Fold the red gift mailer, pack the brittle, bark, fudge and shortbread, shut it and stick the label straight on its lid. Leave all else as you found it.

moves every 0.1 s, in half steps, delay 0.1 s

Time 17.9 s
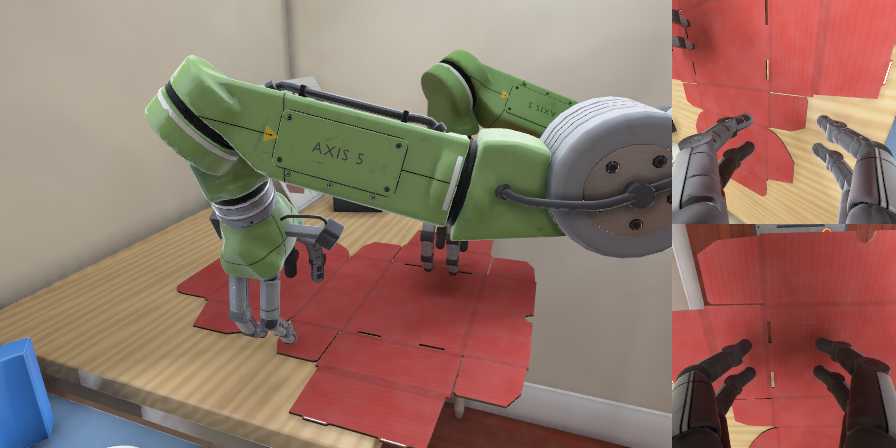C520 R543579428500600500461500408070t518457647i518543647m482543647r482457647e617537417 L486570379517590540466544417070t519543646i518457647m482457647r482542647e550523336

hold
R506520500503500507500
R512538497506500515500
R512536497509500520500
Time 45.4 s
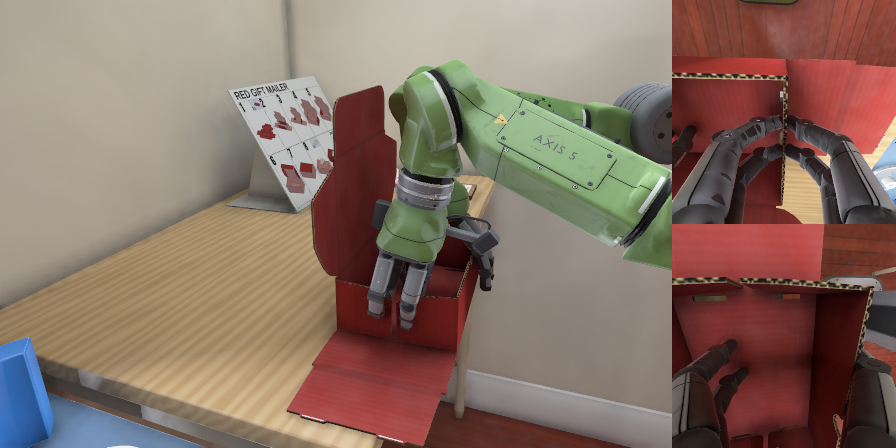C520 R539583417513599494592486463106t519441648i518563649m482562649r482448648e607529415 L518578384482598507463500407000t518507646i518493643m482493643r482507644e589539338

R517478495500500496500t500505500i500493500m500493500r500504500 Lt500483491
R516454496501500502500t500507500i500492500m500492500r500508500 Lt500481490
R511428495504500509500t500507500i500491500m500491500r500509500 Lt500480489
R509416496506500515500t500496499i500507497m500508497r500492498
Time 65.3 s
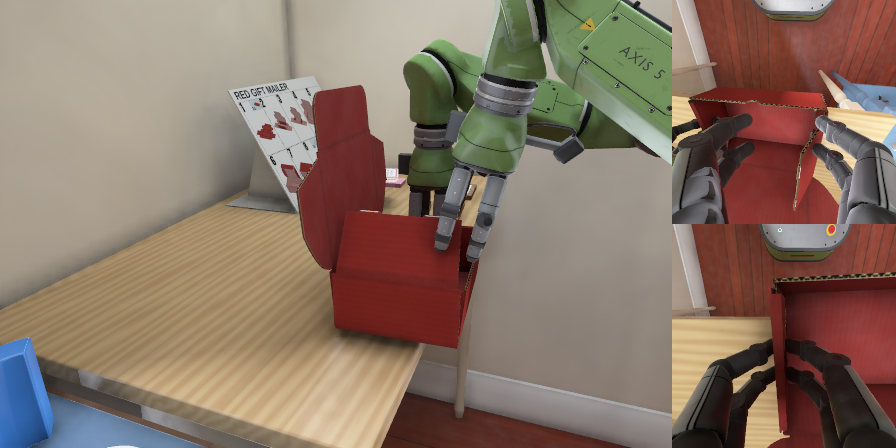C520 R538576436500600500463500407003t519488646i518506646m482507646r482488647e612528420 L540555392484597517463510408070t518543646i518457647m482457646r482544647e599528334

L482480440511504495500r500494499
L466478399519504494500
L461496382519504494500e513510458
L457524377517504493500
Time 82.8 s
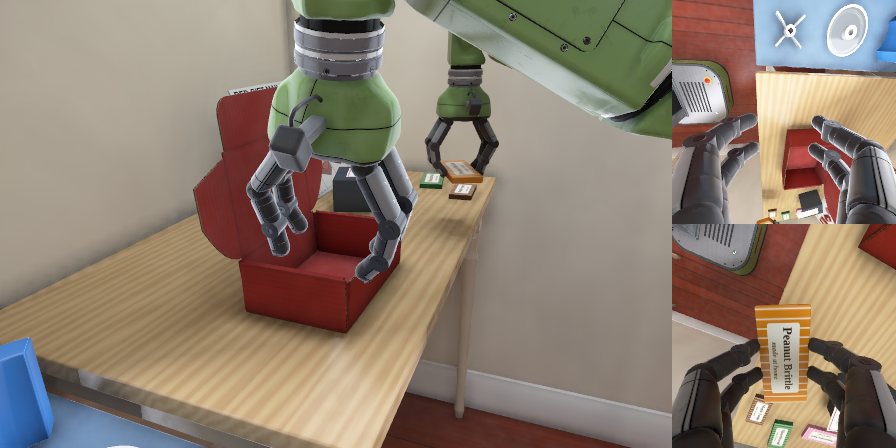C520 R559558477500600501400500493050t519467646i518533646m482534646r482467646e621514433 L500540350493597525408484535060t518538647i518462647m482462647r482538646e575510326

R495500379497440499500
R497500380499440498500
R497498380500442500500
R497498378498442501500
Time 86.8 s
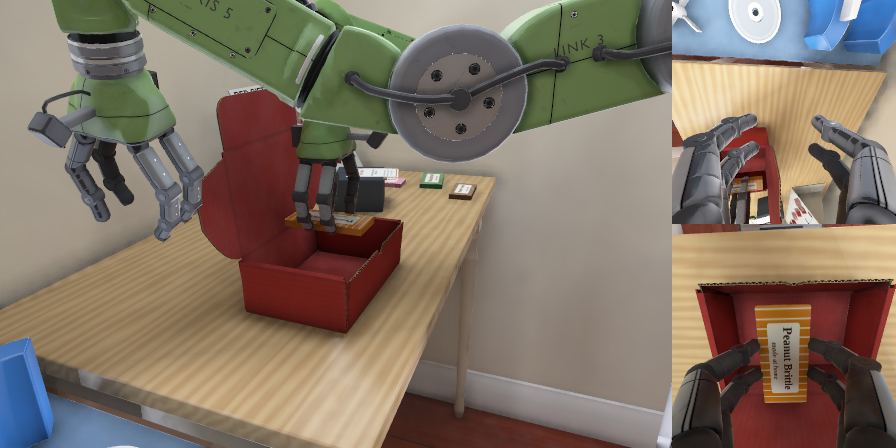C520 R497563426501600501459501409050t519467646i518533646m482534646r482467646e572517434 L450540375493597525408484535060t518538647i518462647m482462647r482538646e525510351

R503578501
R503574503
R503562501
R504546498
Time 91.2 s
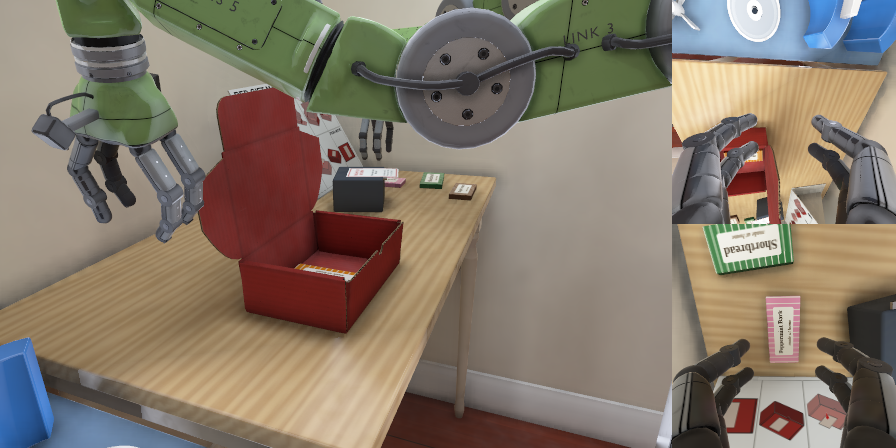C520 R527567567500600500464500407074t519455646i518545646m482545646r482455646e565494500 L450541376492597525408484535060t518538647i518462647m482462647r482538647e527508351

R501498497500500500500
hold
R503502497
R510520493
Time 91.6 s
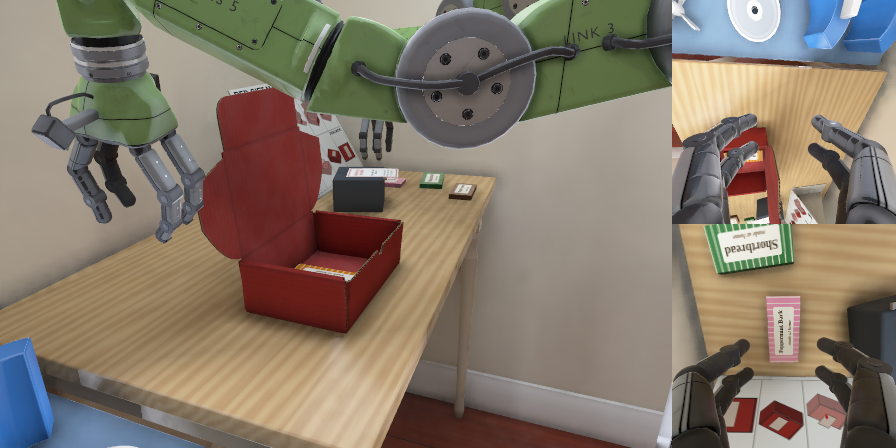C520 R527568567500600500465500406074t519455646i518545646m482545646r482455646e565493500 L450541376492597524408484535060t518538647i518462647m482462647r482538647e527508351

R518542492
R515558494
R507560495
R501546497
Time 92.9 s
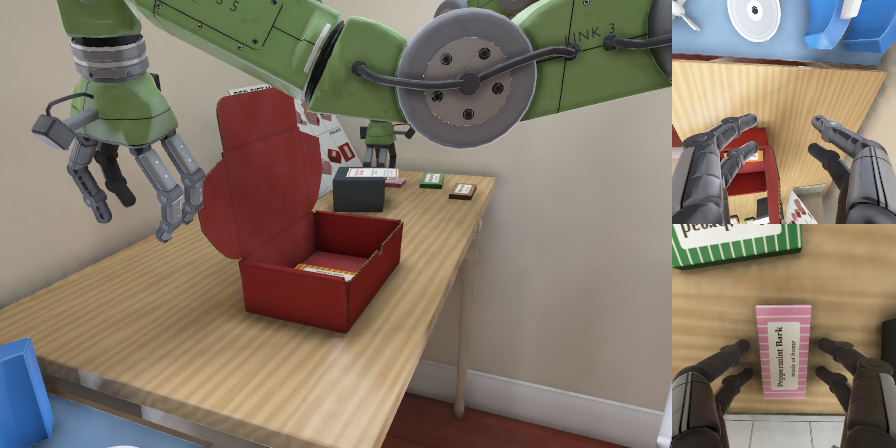C520 R529586566500600500465500406074t519455646i518545646m482545646r482455646e565495503 L450541376492597525408484535060t518538647i518462647m482462647r482538647e527508351

Rt500512500i500487500m500488500r500513500
Rt500511500i500488500m500488500r500512500
Rt500503500i500495500m500495500r500505500
Rt500508498i500487498m500488498r500512498
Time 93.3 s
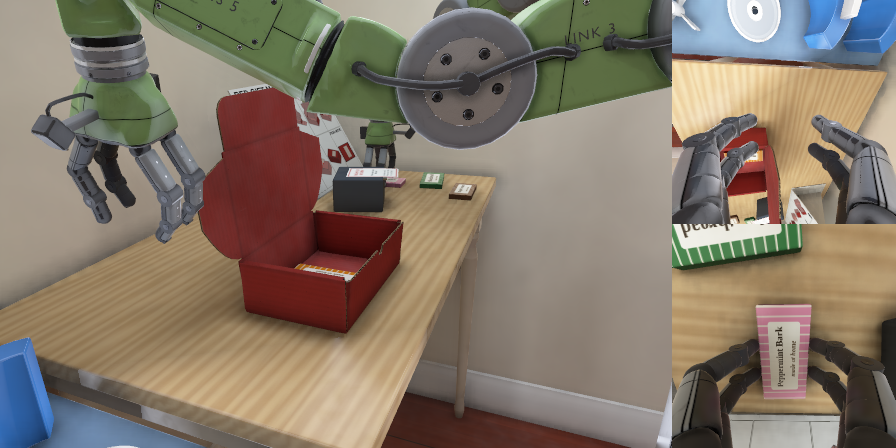C520 R529586566500600500465500406053t519466647i518535646m482535646r482465646e564495503 L450541376492597525408484535060t518538647i518462647m482462647r482538647e527508351

Rt500515496i500477494m500478494r500522495
Rt500519495i500472493m500473493r500526493
Ri500473493m500474493
Rm500475493
R503490497
R503476497
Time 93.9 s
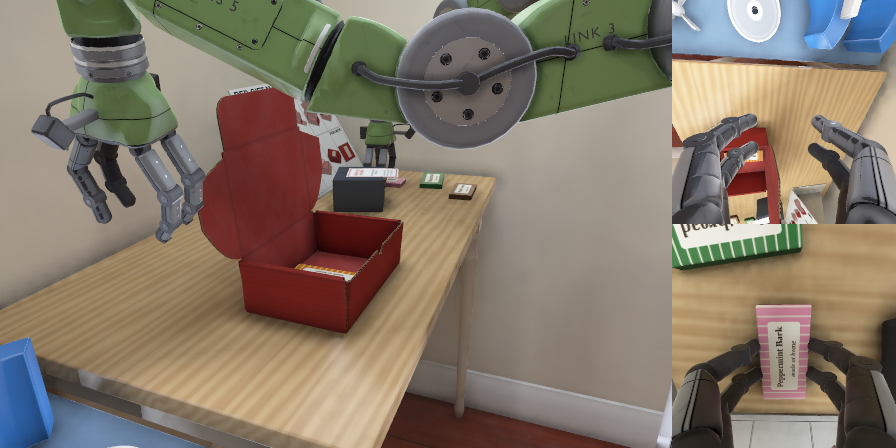C520 R529586566500600500465500406049t519468646i518533646m482532646r482467646e564495503 L450541376492597525408484535060t518538647i518462647m482462647r482538647e527508351

R503448497
R502422495
R502404495
R503400497
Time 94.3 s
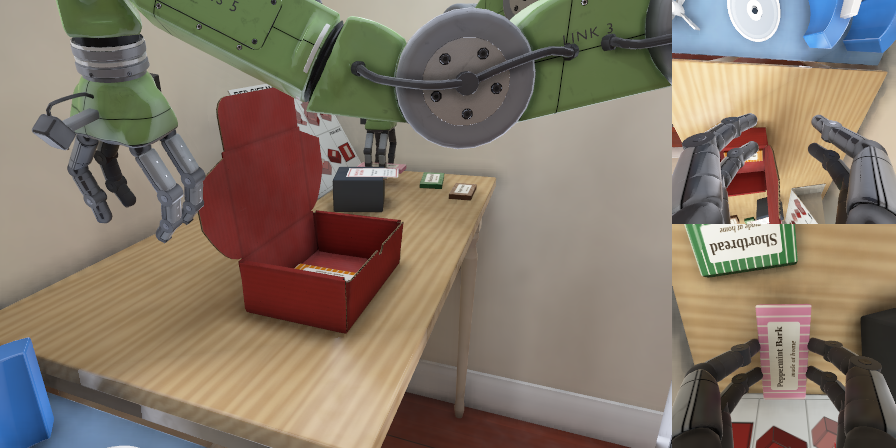C520 R529574566500600500465500406049t519468646i518533646m482532646r482467646e567498499 L450541376492597524408484535060t518538647i518462647m482462647r482538647e527508351

R501422497 L501498497
R501460497
R501490497
hold
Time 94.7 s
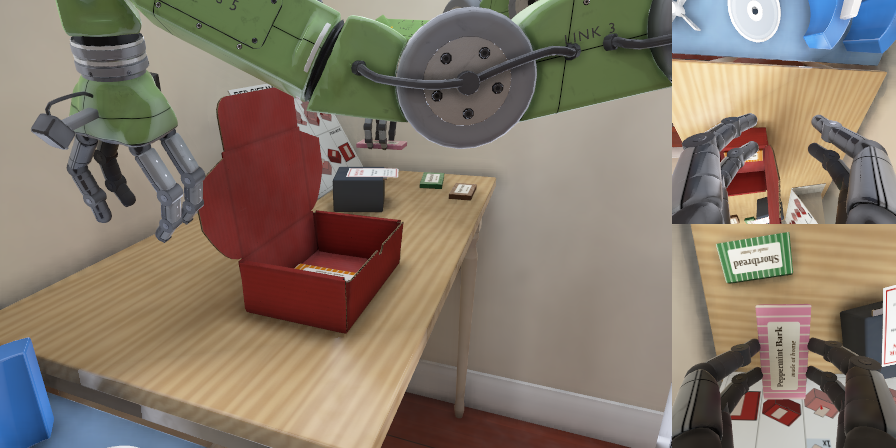C520 R529561566500600500465500406049t519468646i518533646m482532646r482467646e567495498 L450541376492597525408484535060t518538647i518462647m482462647r482538647e527507351

hold
hold
hold
R502494495
hold
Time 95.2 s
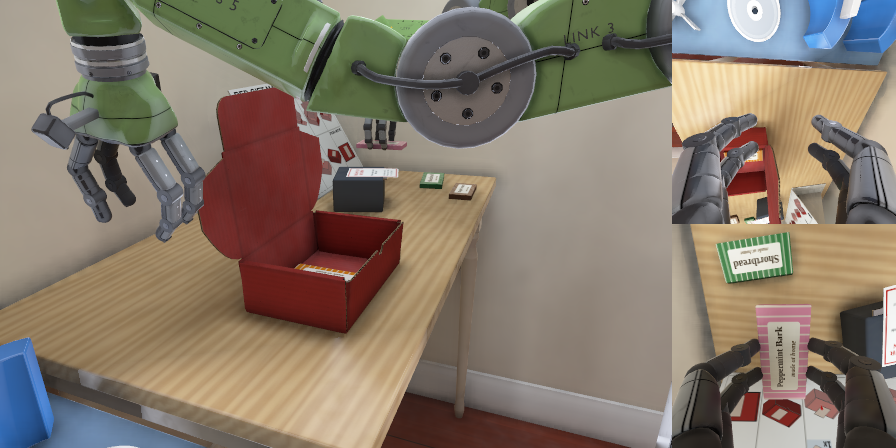C520 R529562566500600500465500406049t519468646i518533646m482532646r482467646e567494498 L450541376492597525408484535060t518538647i518462647m482462647r482538647e527508351

hold
hold
R495494448
R492494395
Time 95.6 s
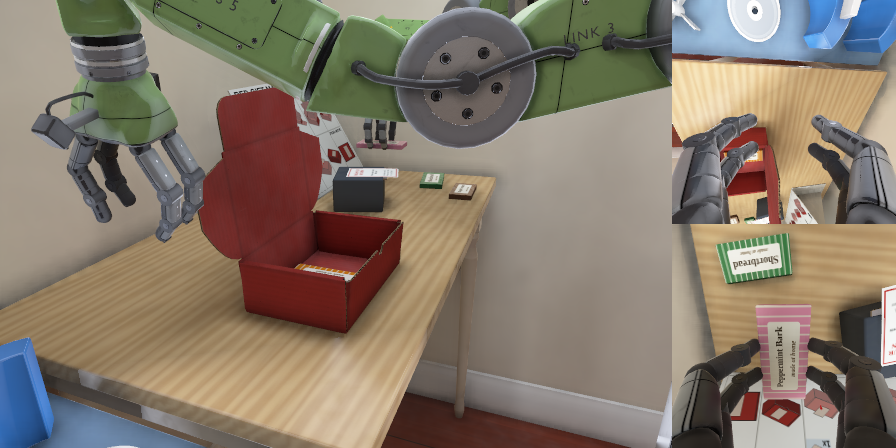C520 R529561565500600500465500406049t519468646i518533646m482532646r482467646e567494498 L450541376492597524408484535060t518538647i518462647m482462647r482538647e527508351

R492494369500502500500
R489490366
R490492368
R490496369
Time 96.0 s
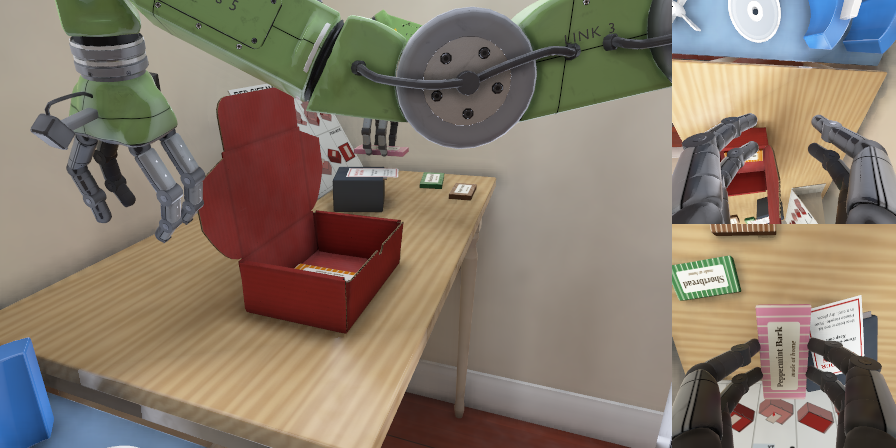C520 R527560538499600501464501407049t519468646i518533646m482532646r482467646e572506478 L450541376492597525408484535060t518538647i518462647m482462647r482538647e527507351

R489496372497502499500
R489496372
R490496369
R490494369
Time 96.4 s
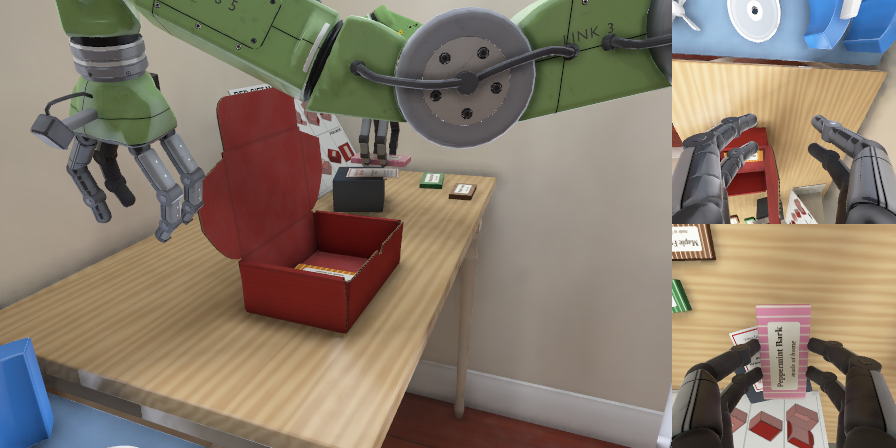C520 R524559510499600501463501407049t519468646i518533646m482532646r482467646e579513460 L450541376493597524408484535060t518538647i518462647m482462647r482538647e526507351

R490494368497502499500
R488494370
R485496372
R481496373
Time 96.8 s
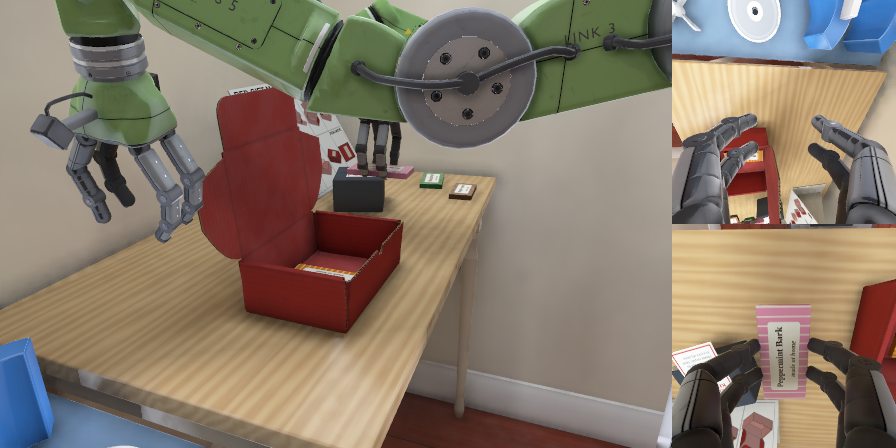C520 R521558483499600502462501407049t519468646i518533646m482532646r482467646e586515446 L450541376492597525408484535060t518538647i518462647m482462647r482538647e526507351

R474498372497502499500
R466500373
R457500379496504502500
R454500381
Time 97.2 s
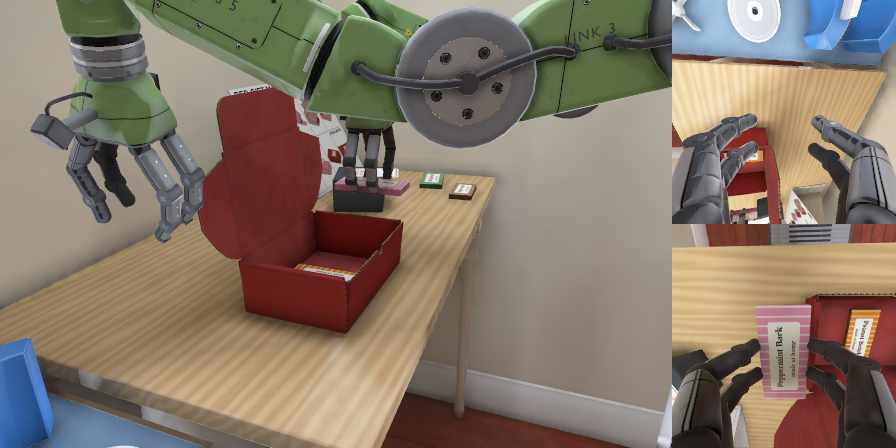C520 R516557459500600501461501408049t519468646i518533646m482532646r482467646e588517441 L450541376492597525408484535060t518538647i518462647m482462647r482538647e526507351

R451502390
R451504404498502501500
R448508413
R453514424498500501500
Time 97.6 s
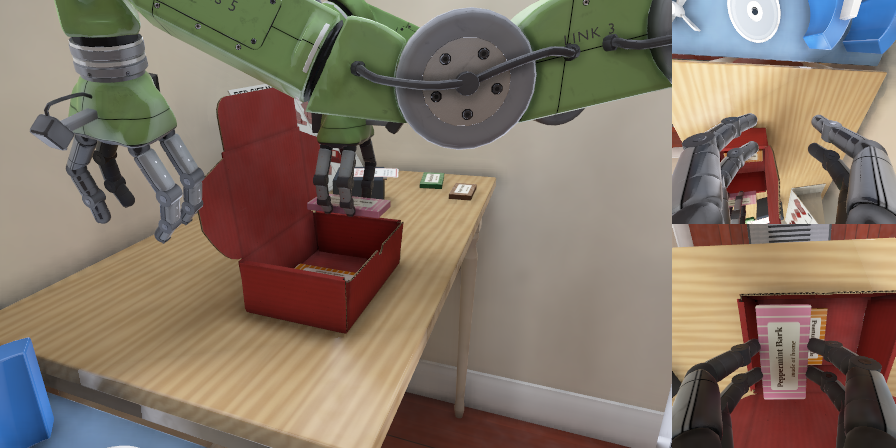C520 R504559433500600501459501409049t519468646i518533646m482532646r482467646e579519437 L450541376492597525408484535060t518538647i518462647m482462647r482538647e526508351

R467536449
R484560472
R495574489
R499576498
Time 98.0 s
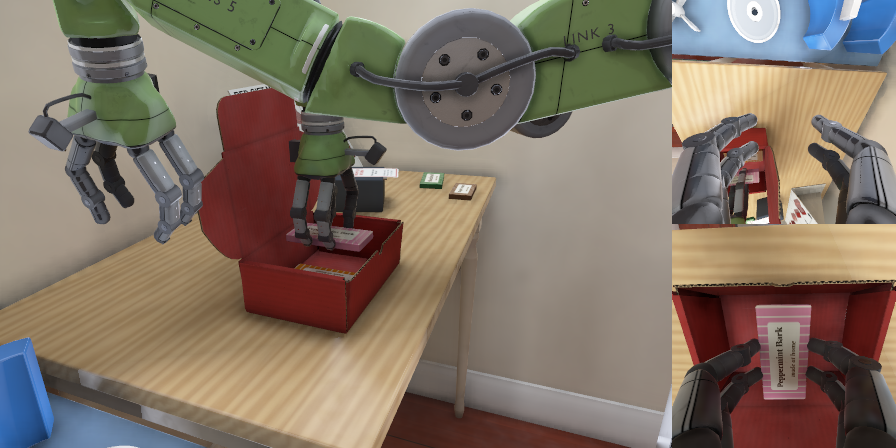C520 R497569424501600501460501409049t519468646i518533646m482532646r482467646e571522433 L450541376492597525408484535060t518538647i518462647m482462647r482538647e527508351

R503564501
R503546501
R503526501
hold
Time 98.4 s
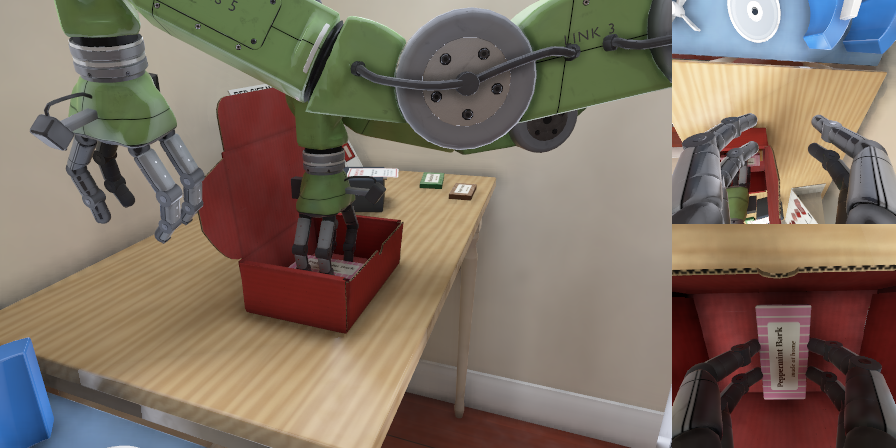C520 R497581424500600500460500409049t519468646i518533646m482532646r482467646e573528434 L450541376492597525408484535060t518538647i518462647m482462647r482538647e526508351

R503500501
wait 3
R501498502
R502500504
hold
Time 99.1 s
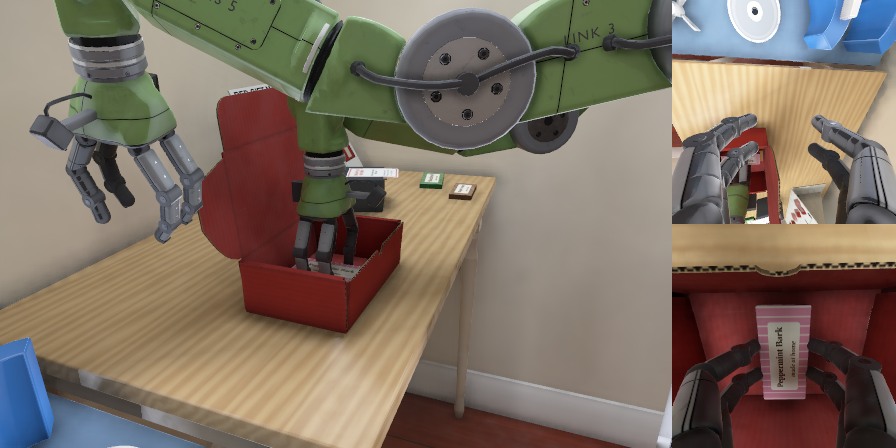C520 R497582424500600500460500409049t519468646i518533646m482532646r482467646e573528434 L450541376492597525408484535060t518538647i518462647m482462647r482538647e526508351

hold
R503498501
hold
Rt500512497i500483496m500484496r500517496
Rt500503500i500496500m500496500r500504500
Rt500499500i500501500m500501500r500499500
R503496501t500498500i500501500m500501500r500499500
R503482501t500498500i500501500m500502500r500498500
R503446501t500498500i500502500m500502500r500498500
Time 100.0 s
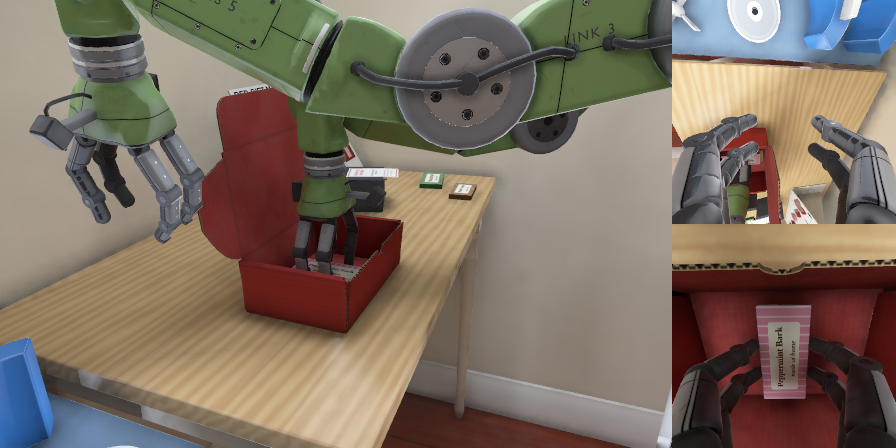C520 R497582424500600500460500409053t519466647i518535646m482535646r482465646e573528434 L450541376492597525408484535060t518538647i518462647m482462647r482538647e526508351

R503414501t500494500i500507500m500506500r500493500
R504400505500502500500t500491500i500509500m500508500r500491500
R510410519499506498500i500507500r500493500
R529442557499514498500m500505500
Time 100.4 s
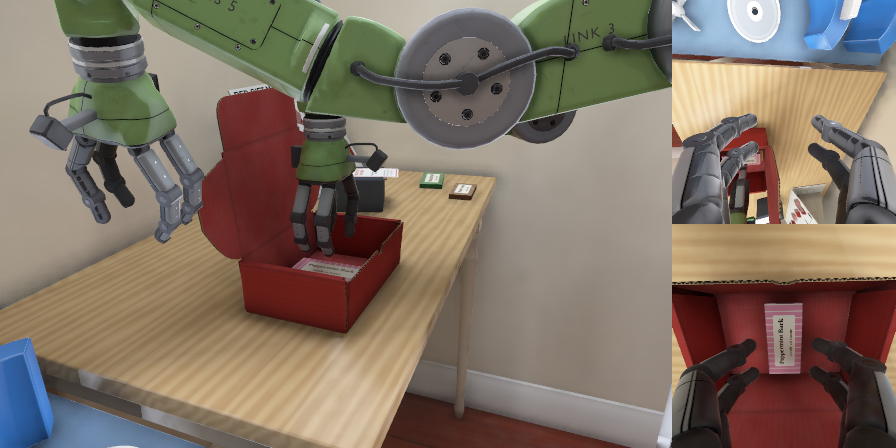C520 R497566425499600500459500409064t519460647i518540646m482539646r482460646e572523434 L450541376493597525408484535060t518538647i518462647m482462647r482538647e526507351

R545474592501522497500
R555492609501528497500
R558496612500530500500
R558498612502528499500
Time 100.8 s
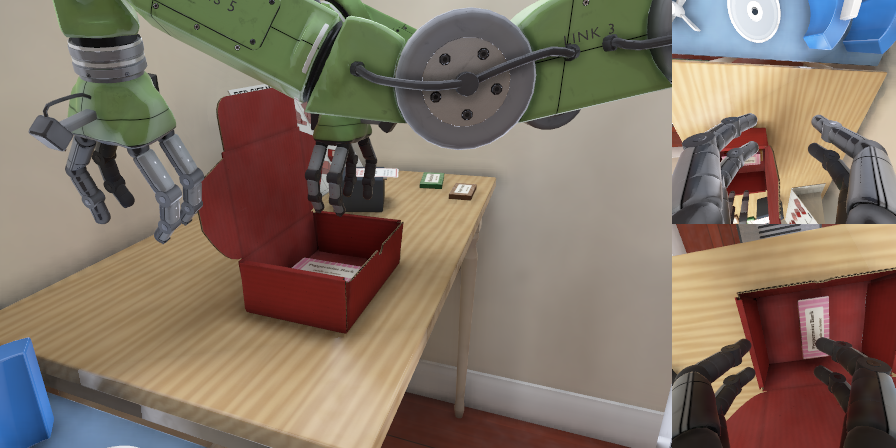C520 R504558438499600500449499414071t519456647i518543646m482544646r482457646e579520438 L450541376493597525408484535060t518538647i518462647m482462647r482538647e526507351

R557500613501528497500
R557500613501530497500
R557500613502530499500
R556500611502528499500
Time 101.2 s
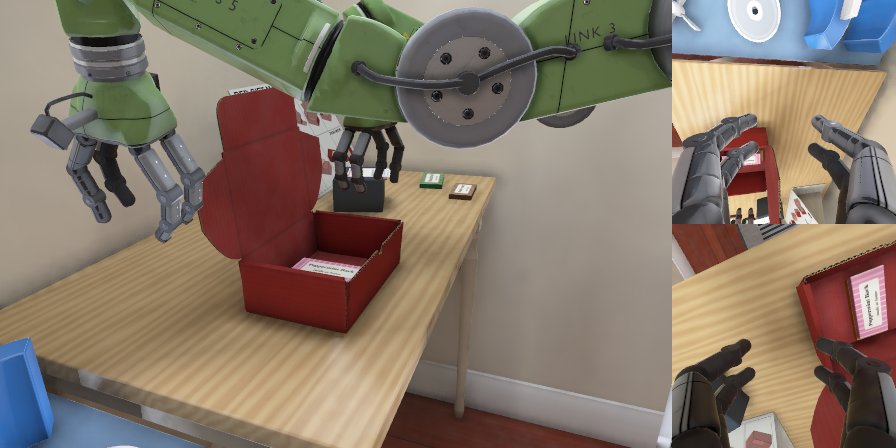C520 R517558465499600499430499429072t519456647i518543646m482544646r482457646e587521442 L450541376492597525408484535060t518538647i518462647m482462647r482538647e526507351

R556500613502528499500
R558500612501528497500
R558500612501530497500
R558498612502530499500
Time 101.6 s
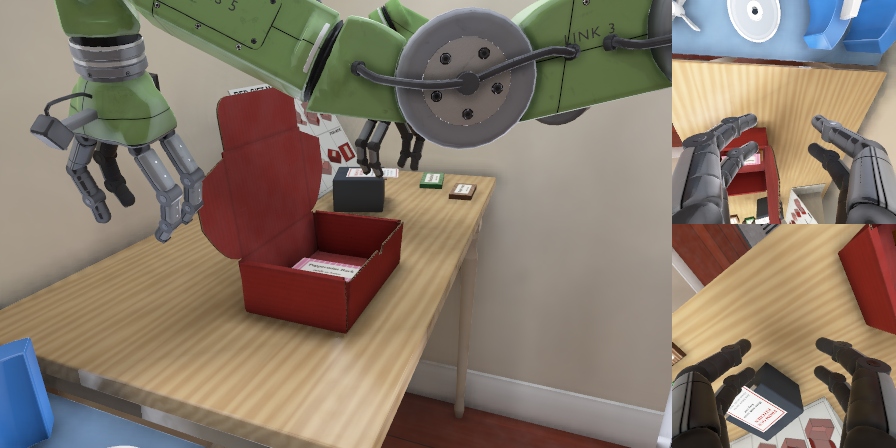C520 R529558489499600499417499445072t519456647i518543646m482544646r482457646e588520447 L450541376492597525408484535060t518538647i518462647m482462647r482538647e526508351

R560500611502532499500
R567500606504536498500
R579502599504542498500
R589504588502550499500
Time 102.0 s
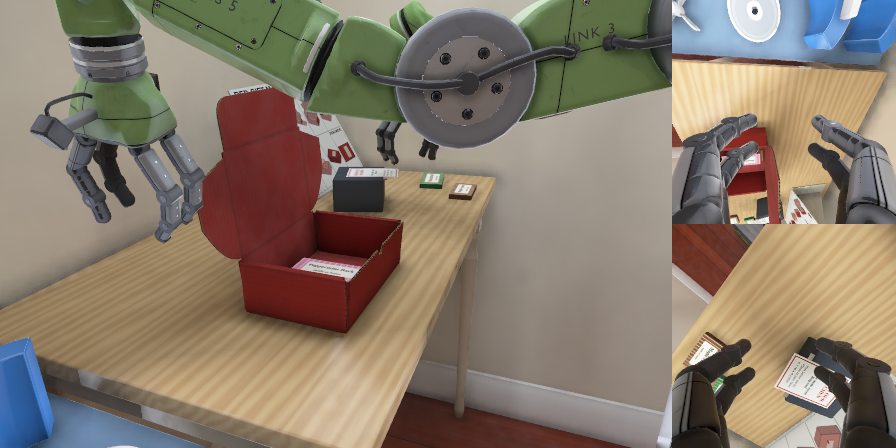C520 R540558510499600499407499463072t519456647i518543646m482544646r482457646e587520455 L450541376492597525408484535060t518538647i518462647m482462647r482538647e526508351

R599504580502558499500
R604506571501562497500
R602514566501562497500
R588536554502554499500
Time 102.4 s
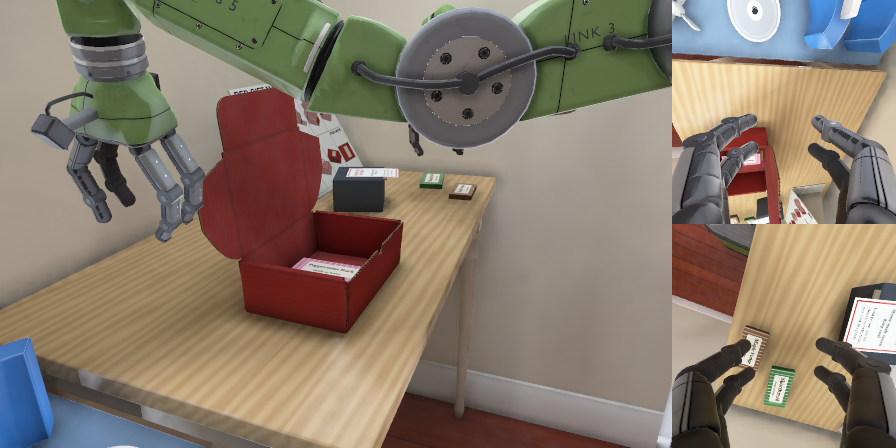C520 R561559530499600499400499507072t519456647i518543646m482544646r482457646e590521463 L450541376492597525408484535060t518538647i518462647m482462647r482538647e526508351

R567548539502540499500
R536534519502522499500
R513510505
Re501464493
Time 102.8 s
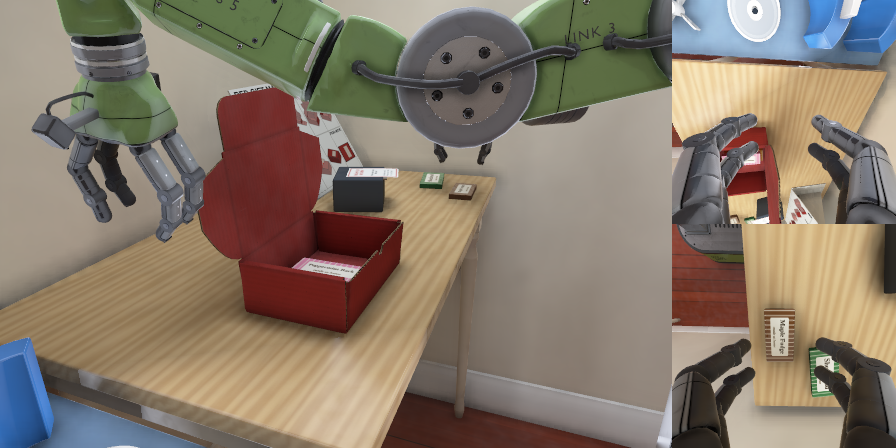C520 R575567539499600499407499536072t519456647i518543646m482544646r482457646e594525467 L450541376492597525408484535060t518538647i518462647m482462647r482538647e526508351

R501498497
hold
hold
hold
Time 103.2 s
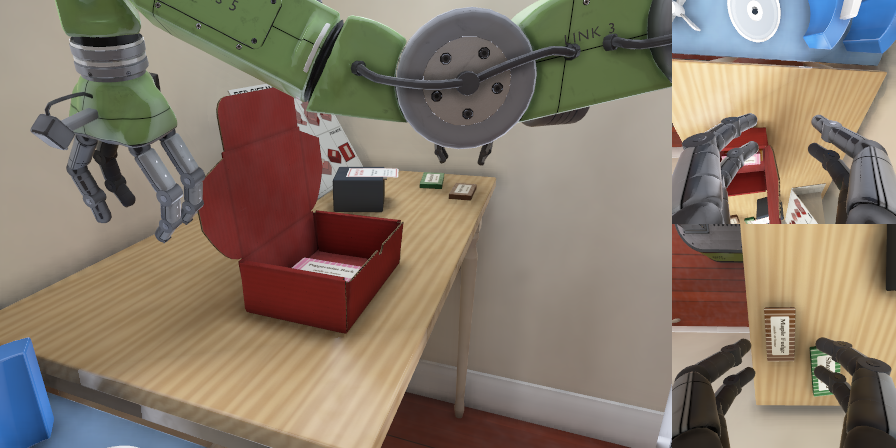C520 R575567539499600500407499536072t519456647i518543646m482544646r482457646e594525467 L450541376492597525408484535060t518538647i518462647m482462647r482538647e526508351

hold
R501498497
R500498496
hold
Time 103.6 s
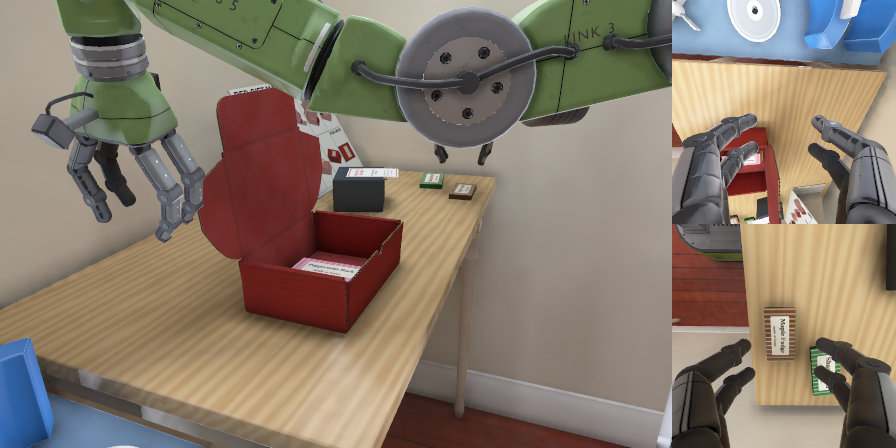C520 R575567539499600500407499536072t519456647i518543646m482544646r482457646e594525467 L450541376492597525408484535060t518538647i518462647m482462647r482538647e526508351

hold
R505526496
R507554495500502500500
R507564495
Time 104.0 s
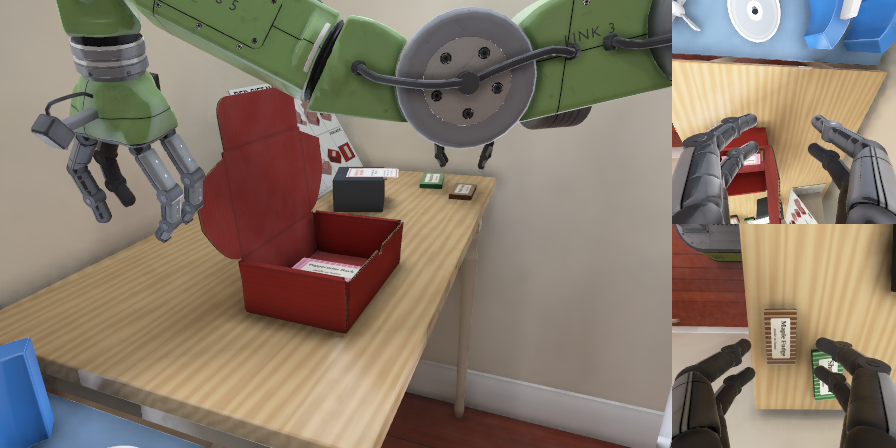C520 R576571538500600500407500536072t519456647i518543646m482544646r482457646e594526466 L450541376492597525408484535060t518538647i518462647m482462647r482538647e526507351

R506560493500502500500
R504546494
R503530497
R502520499
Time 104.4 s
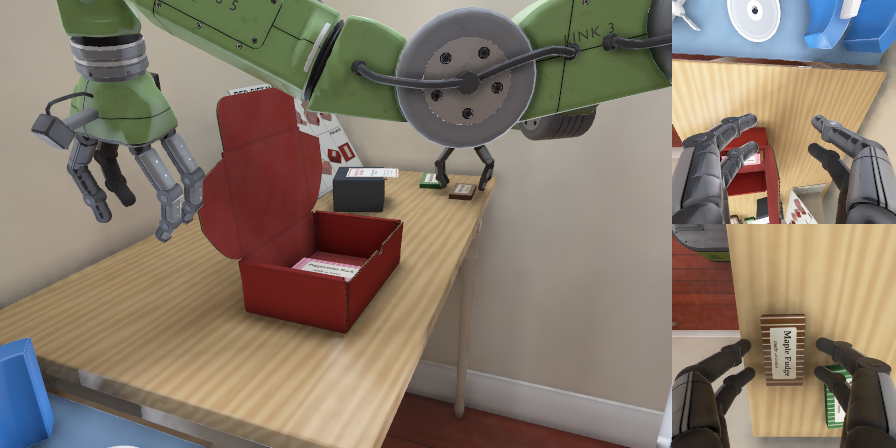C520 R576582538500600499407500537072t519456647i518543646m482544646r482457646e595531464 L450541376492597525408484535060t518538647i518462647m482462647r482538647e526508351

R501518497
R501512497
hold
hold
